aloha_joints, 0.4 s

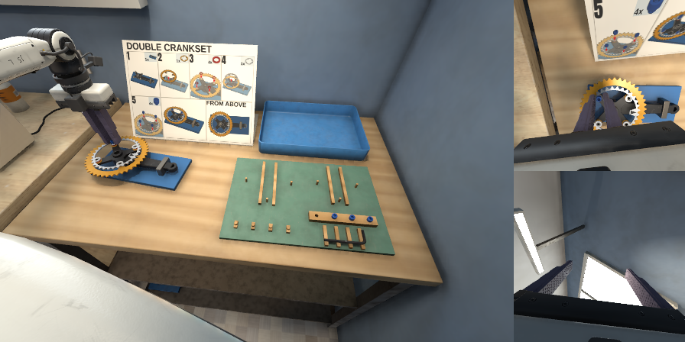R joints 167 -6 145 8 90 57 -124, 384 -15 1883, 63 71 32, 44 2 -90, 128. L joints 94 70 -102 54 -84 83 2, 455 632 930, 0 0 -100, 33 -94 0, 19. Torso joints 391. Base. Head 22 48. Camera 143 30 1359, 62 26 -74, 38 -92 0
[1.636, 1.223, -1.787, 0.937, -1.461, 1.456, 0.040, 0.15, 2.910, -0.110, 2.535, 0.135, 1.574, 1.003, -2.168, 1.00, 0.391, 0.000, 0.000, 0.000, 0.391, 0.836]

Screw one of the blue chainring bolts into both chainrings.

[1.628, 1.219, -1.776, 0.933, -1.467, 1.461, 0.404, 0.15, 2.910, -0.110, 2.535, 0.135, 1.574, 1.003, -2.168, 1.00, 0.391, 0.000, 0.000, 0.000, 0.391, 0.836]
